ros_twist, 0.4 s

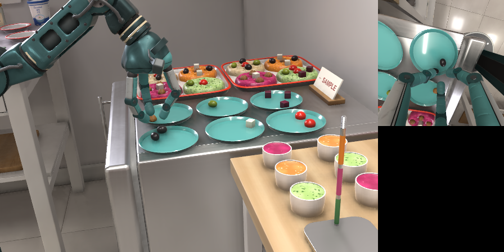R 409 49 909, 0 1 -100, -100 7 1, 25, tips 0 -21 153, 18 10 152, -18 10 153. Base. Camera 601 -752 1235, -14 90 -41, 99 11 -8

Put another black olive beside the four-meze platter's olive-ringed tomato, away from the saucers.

twist: {linear: {x: 0.005, y: -0.032, z: -0.010}, angular: {x: 0.00, y: 0.00, z: -0.08}}
gripper: {position: 0.025}
thumb: {thumb_x: 0.000, thumb_y: 0.000, thumb_z: 0.000}
index: {index_x: 0.000, index_y: 0.000, index_z: 0.000}
middle: {middle_x: 0.000, middle_y: 0.000, middle_z: 0.000}
cmd_vel: {linear: {x: 0.000, y: 0.000}, angular: {z: 0.000}}
